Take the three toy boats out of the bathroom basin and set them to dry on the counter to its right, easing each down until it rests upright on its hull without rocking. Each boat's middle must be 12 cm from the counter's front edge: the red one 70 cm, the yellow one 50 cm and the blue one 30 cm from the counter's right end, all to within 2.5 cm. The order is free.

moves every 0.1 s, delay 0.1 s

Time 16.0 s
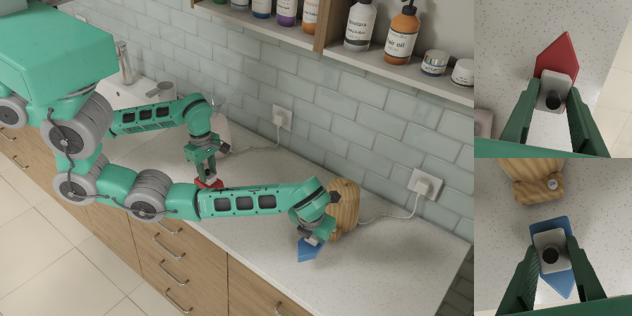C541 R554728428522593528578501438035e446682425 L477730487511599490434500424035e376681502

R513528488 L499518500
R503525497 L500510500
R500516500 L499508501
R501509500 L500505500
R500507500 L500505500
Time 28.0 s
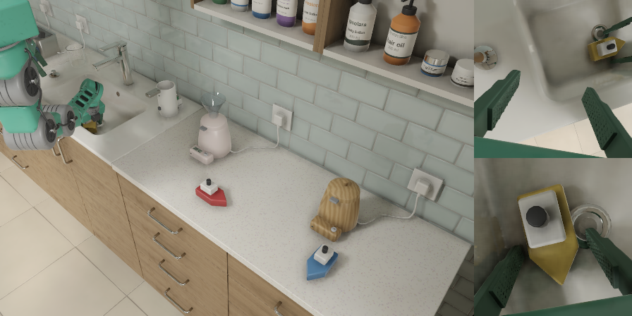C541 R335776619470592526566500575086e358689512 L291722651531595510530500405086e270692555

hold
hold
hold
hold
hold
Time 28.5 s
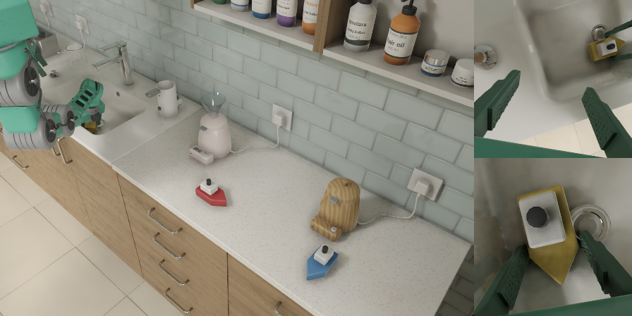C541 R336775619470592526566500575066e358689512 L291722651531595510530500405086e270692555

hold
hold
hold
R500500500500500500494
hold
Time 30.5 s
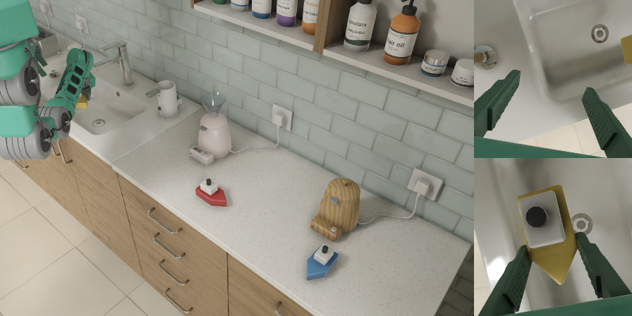C541 R335738613470592527566499575059e358684503 L291722651531595510530500405086e270692555

R539485461498502499500
R543495459498502499500
R545499459498503499500
R545501459
R545500459499502499500
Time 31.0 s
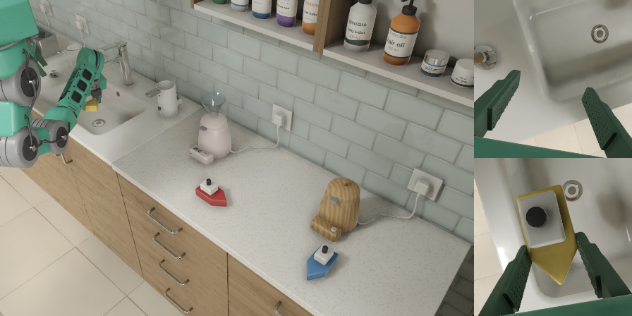C541 R354732595472592527569500572059e360685487 L291722651531595510530500405086e270692555

R544501459498502499500
R542501461498503499500
R539501464
R531501471499502499500
R522501480
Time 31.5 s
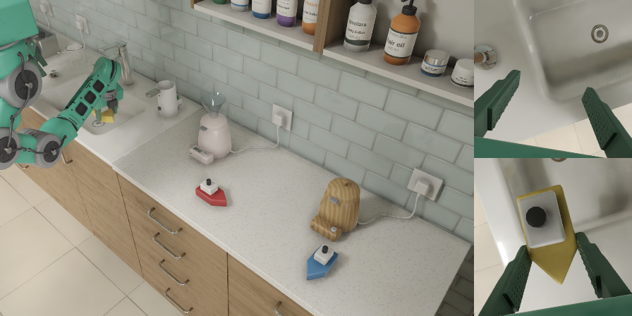C541 R374732577474593526571500570059e359684473 L291723651531595510530500405086e270692555

R512501490
R505501496
hold
hold
hold
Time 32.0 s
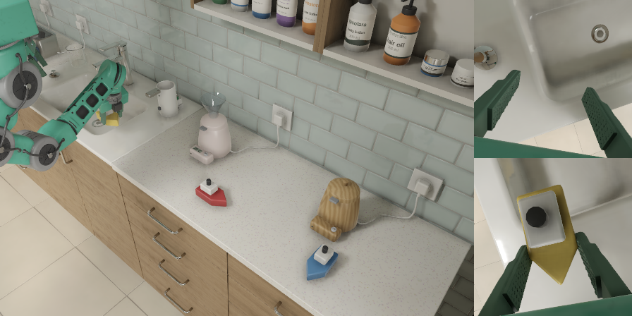C541 R378732573475593526572500569059e358684470 L291722651531595510530500405086e270692555

R509498492500503500500e498503495
R519497483500506500500e495505490
R531496472500510500500e491507485 Le500502501
R538494465500512500500e488505484 Le500499500
R544493460500513500500
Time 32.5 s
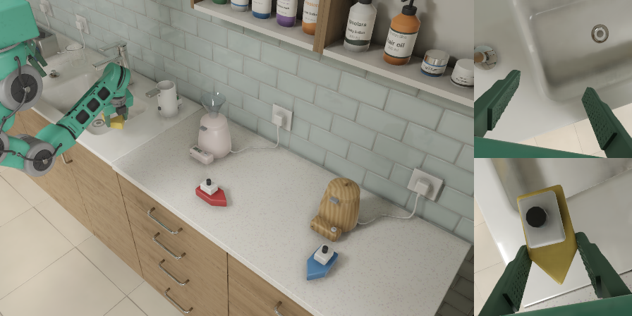C541 R386731566477593528578500563059e357686467 L291723651531595510530500405086e270693555

R546493458500514500500
R546494457500515500500
R545493459500515500500
R546493459500514499500
R547493458500514499500
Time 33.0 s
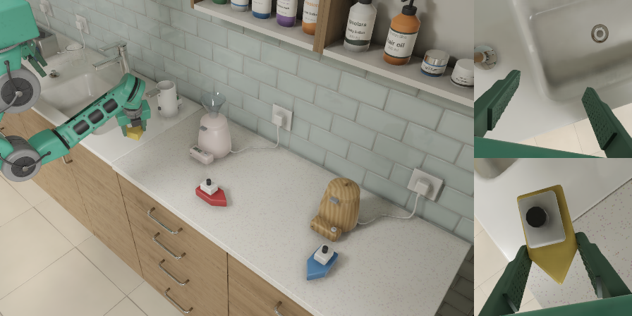C541 R408728546484593534591500542059e349684462 L291723651531595510530500405086e270692555

R546493458500514499500
R546493457500515500500
R547493458500515500500
R547493458500515500500
R548494458500514499500
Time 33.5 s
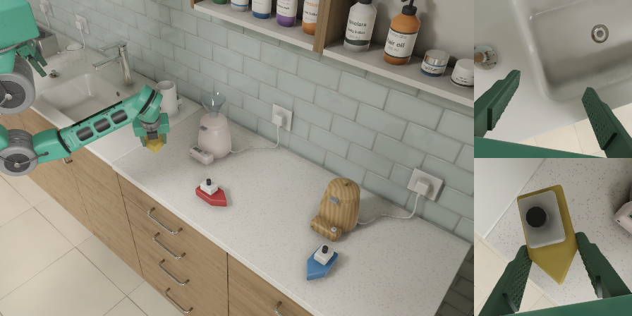C541 R430724526492592537598500520059e348683466 L291722651531595510530500405086e270692555

R548495457500514499500
R548495458500515499500
R548495458499515499500
R548496458499515500500
R548496457500514500500
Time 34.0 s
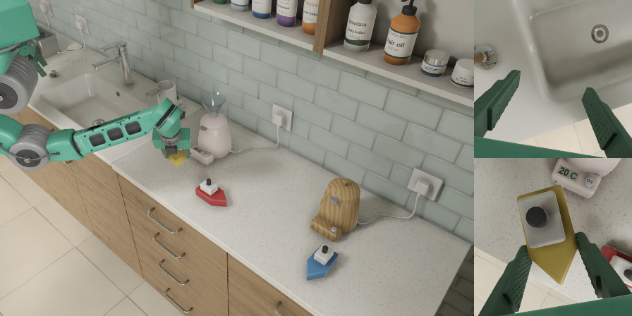C541 R452722506502592538600500496059e358682471 L291722651531595510530500405086e270692555

R548497458500515499500
R549497458500515499500
R549499458500515499500
R550499457500515499500
R550499457500515499500
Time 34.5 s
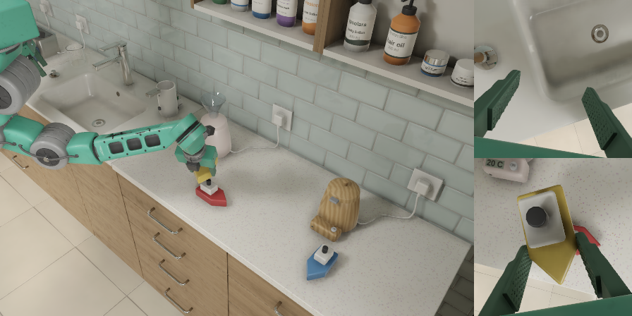C541 R475721486511592538596500472059e374680470 L291722651531595510530500405086e270692555

R549499458500515499500
R549499458500515499500
R549499458500515499500
R549500458499515499500
R549503458499514499500
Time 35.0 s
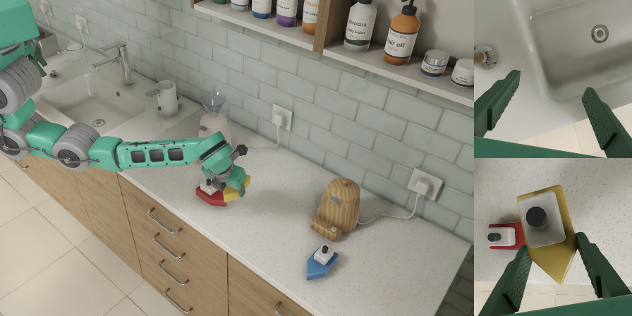C541 R498721466519592535587501450059e392676464 L291722651531595510530500405086e270692555

R546513461500514499500
R541525465500513499500
R526540477500509499500
R513548489499504499500
R504546498
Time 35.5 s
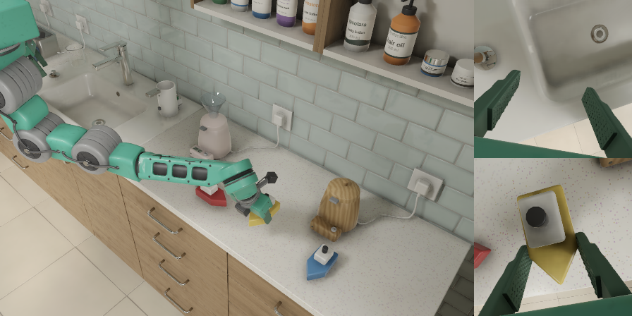C541 R516732450525592531576501435059e408672457 L291723651531595510530500405086e270692555

R501534500
R501520501
R501512501
R501507501
R501506501
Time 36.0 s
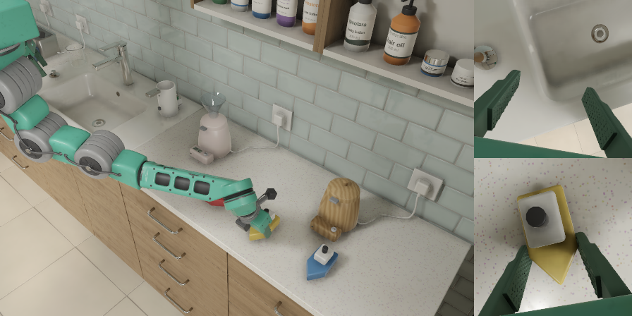C541 R516745450526592530576500435059e409676457 L291722651531595510530500405086e270692555

hold
R499503500
hold
hold
R499503500500500500523
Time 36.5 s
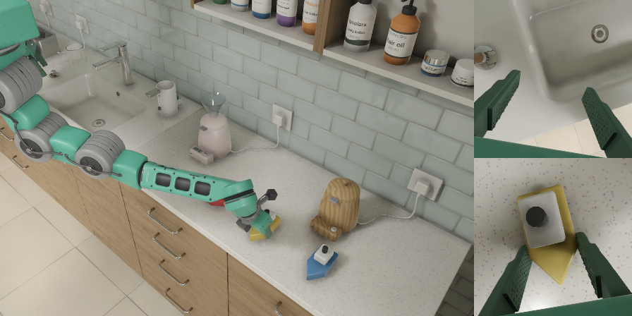C541 R517745450526592530576500435059e410676457 L291723651531595510530500405086e270692555

hold
hold
hold
hold
hold
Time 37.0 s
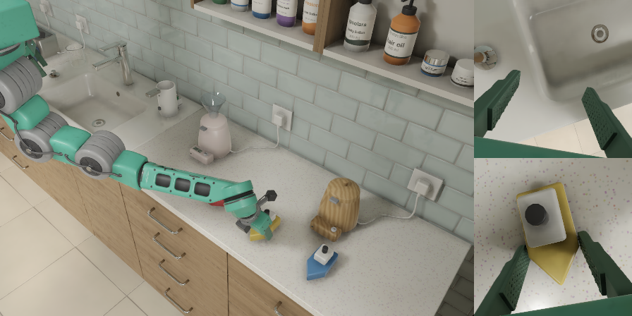C541 R516746450526592530576500435070e410676457 L291723651531595510530500405086e270692555

hold
hold
R500495500
R500486500
R501473500
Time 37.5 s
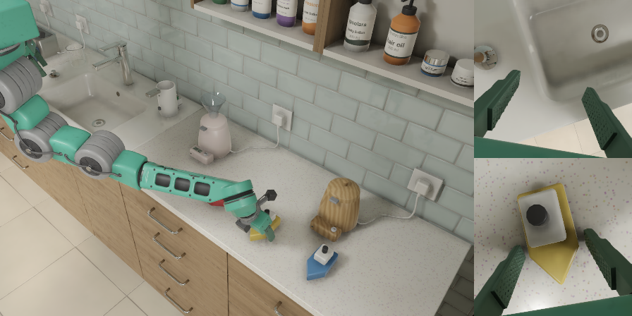C541 R516745450526592530576500435082e409676457 L291722651531595510530500405086e270692555

R501461500
R498453498
R495450494
R491452490
R488457486
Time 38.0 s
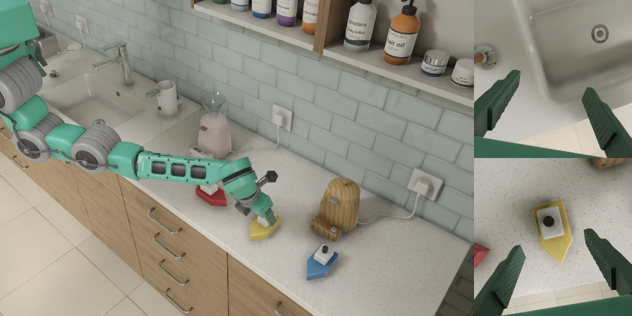C541 R515725449527592530576499435082e408671457 L291722651531595510530500405086e270692555

R488465486
R490474488
R494485493
R497493497
hold
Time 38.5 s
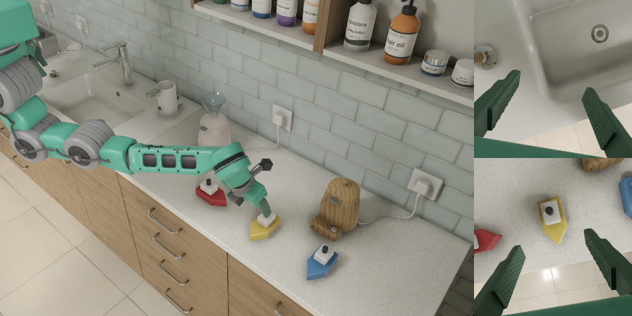C541 R511712443526592530576500434082e406666455 L291723651531595510530500405086e270692555

hold
hold
hold
hold
hold
